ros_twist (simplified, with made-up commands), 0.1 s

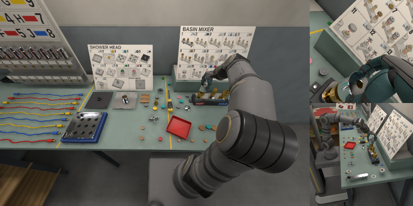R 478 -132 941, 0 0 -100, 100 -2 0, 40, tips 13 11 104, 20 64 105, 6 64 105. Base. Head 0 50. Camera 17 158 1331, 64 0 -77, 0 -100 0

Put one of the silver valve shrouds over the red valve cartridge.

twist: {linear: {x: 0.002, y: -0.001, z: -0.088}, angular: {x: 0.00, y: 0.00, z: 0.00}}
gripper: {position: 0.026}
thumb: {thumb_x: 0.000, thumb_y: 0.000, thumb_z: 0.000}
index: {index_x: 0.000, index_y: 0.000, index_z: 0.000}
middle: {middle_x: 0.000, middle_y: 0.000, middle_z: 0.000}
cmd_vel: {linear: {x: 0.000, y: 0.000}, angular: {z: 0.00}}
head: {pan: 0.00, tilt: 0.00}
